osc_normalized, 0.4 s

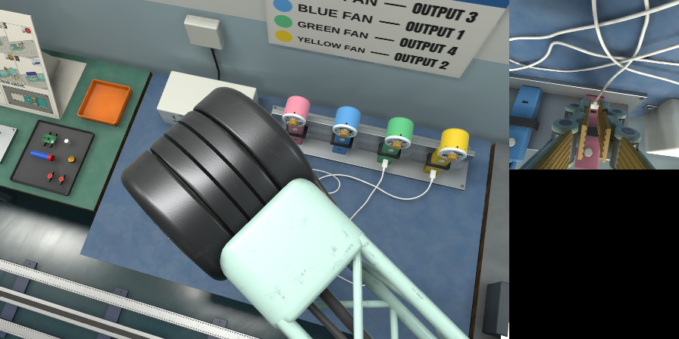R 560 -638 62, -4 -82 -57, 100 -5 0, 11. Base. Camera 480 -255 1060, 15 -31 -94, -97 -21 -9

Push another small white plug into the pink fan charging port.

[0.006, -0.044, 0.000, 0.000, 0.000, -0.014, 0.93, 0.000, 0.000, 0.000]
